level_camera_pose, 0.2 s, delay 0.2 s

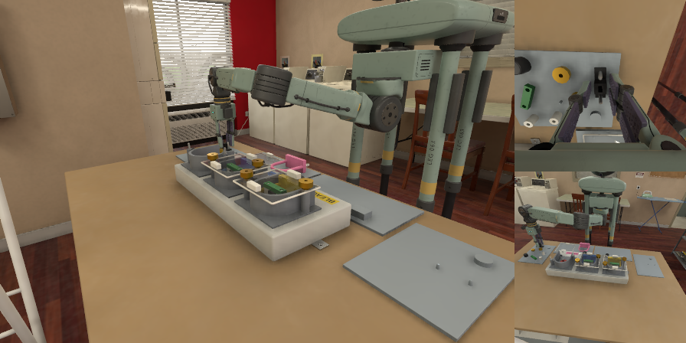R -136 279 1118, 0 100 0, 81 0 58, 30. Base. Camera 309, -1 34 94, 100 3 0
R466570529500600500581500558030 B500500500

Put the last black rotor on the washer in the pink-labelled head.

R466570529500600500581500558011
